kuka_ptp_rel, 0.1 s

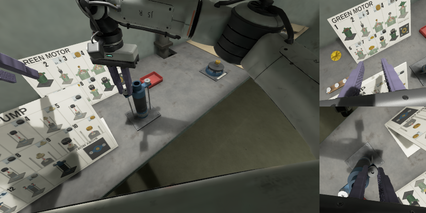R joints 98 -2 -86 66 -84 97 -92, 478 66 216, 0 1 -100, 32 95 1, 24. L joints 97 70 -63 127 -100 100 62, 455 314 333, 57 9 -82, 15 -99 0, 43. Torso joints 386. Base. Camera 144 -12 527, 60 -10 -79, -16 -99 0

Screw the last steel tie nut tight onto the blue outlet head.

R: PTP_REL {A1 0.20, A2 0.00, A3 -0.31, A4 -0.01, A5 0.28, A6 -0.20, A7 11.93}
R: GRIP(0.0)
